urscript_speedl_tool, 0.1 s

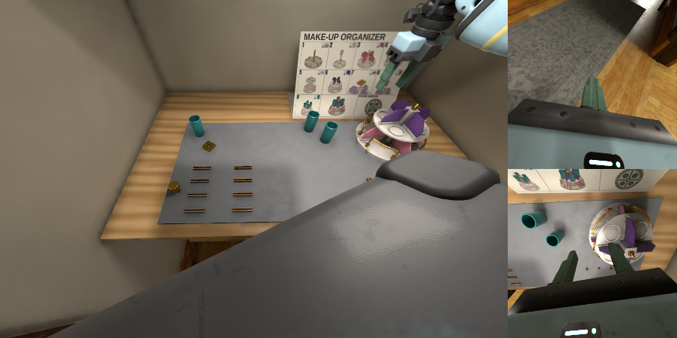R 404 272 487, 0 100 0, 98 0 21, 57. L -125 902 -436, 34 57 -74, -91 0 -42, 0. Base. Head -25 56. Camera 1290, 0 83 56, 100 0 0

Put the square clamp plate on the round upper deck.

speedl(in_tool([0.047, -0.282, 0.049, 0.00, 0.02, -0.41]), a=5) # right
rq_move(123) # right
speedl(in_tool([0.000, 0.000, 0.000, 0.00, 0.00, 0.00]), a=5) # left
rq_move(254) # left
set_base([0.000, 0.000, 0.00])
set_head([0.00, 0.00])
